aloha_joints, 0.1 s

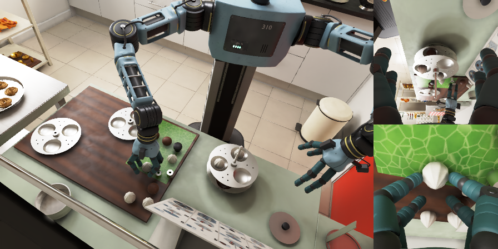R joints 80 56 -97 88 -105 64 132, 563 -316 35, 25 -2 -97, 9 100 0, 32, tips 18 -24 131, 19 24 131, -19 22 131, -19 -22 131. L joints 108 34 -115 66 -48 78 9, 566 171 190, -10 -37 -92, 97 -26 0, 112, tips 19 66 131, 19 -66 131, -19 -66 131, -19 66 131. Torso joints 675. Base. Camera 973 -187 776, -65 -1 -76, -12 99 9
[1.884, 0.597, -2.016, 1.160, -0.839, 1.361, 0.156, 1.00, 0.019, 0.066, 0.131, 0.019, -0.066, 0.131, -0.019, -0.066, 0.131, -0.019, 0.066, 0.131, 1.402, 0.976, -1.687, 1.536, -1.833, 1.112, 2.298, 0.29, 0.018, -0.024, 0.131, 0.019, 0.024, 0.131, -0.019, 0.022, 0.131, -0.019, -0.022, 0.131, 0.675, 0.000, 0.000, 0.000]

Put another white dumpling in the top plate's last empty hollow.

[1.884, 0.597, -2.015, 1.160, -0.839, 1.362, 0.156, 1.00, 0.019, 0.066, 0.131, 0.019, -0.066, 0.131, -0.019, -0.066, 0.131, -0.019, 0.066, 0.131, 1.406, 0.976, -1.685, 1.539, -1.832, 1.117, 2.300, 0.16, 0.018, -0.020, 0.130, 0.019, 0.019, 0.130, -0.019, 0.019, 0.130, -0.019, -0.020, 0.131, 0.675, 0.000, 0.000, 0.000]
